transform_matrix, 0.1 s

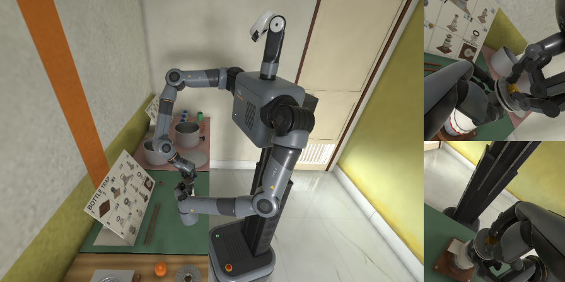R 370 -76 219, 0 -1 -100, -93 37 0, 14, tips 16 32 123, 25 64 124, 6 62 124, -13 40 64. L 370 -75 164, -63 -76 -16, -78 60 20, 13, tips 16 -26 123, 25 -65 125, 6 -45 63, -14 -43 57. Base. Camera 501 663 930, -28 -79 -54, -95 30 4
right matrix: -0.368 -0.930 -0.003 0.370 -0.930 0.368 -0.015 -0.076 0.015 -0.002 -1.000 0.219; gripper: 0.014; thumb: 0.016 0.032 0.123; index: 0.025 0.064 0.124; middle: 0.006 0.062 0.124; ring: -0.013 0.040 0.064
left matrix: 0.050 -0.776 -0.628 0.370 -0.251 0.599 -0.760 -0.075 0.967 0.196 -0.164 0.164; gripper: 0.013; thumb: 0.016 -0.026 0.123; index: 0.025 -0.065 0.125; middle: 0.006 -0.045 0.063; ring: -0.014 -0.043 0.057
base: 0.000 0.000 0.000

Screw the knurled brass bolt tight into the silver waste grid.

right matrix: -0.744 -0.668 -0.002 0.369 -0.668 0.744 -0.002 -0.076 0.003 0.000 -1.000 0.219; gripper: 0.000; thumb: 0.018 0.045 0.119; index: 0.024 0.056 0.122; middle: 0.006 0.055 0.122; ring: -0.013 0.041 0.061
left matrix: 0.050 -0.777 -0.627 0.370 -0.251 0.598 -0.761 -0.074 0.967 0.196 -0.165 0.164; gripper: 0.000; thumb: 0.019 -0.038 0.120; index: 0.024 -0.054 0.121; middle: 0.006 -0.044 0.064
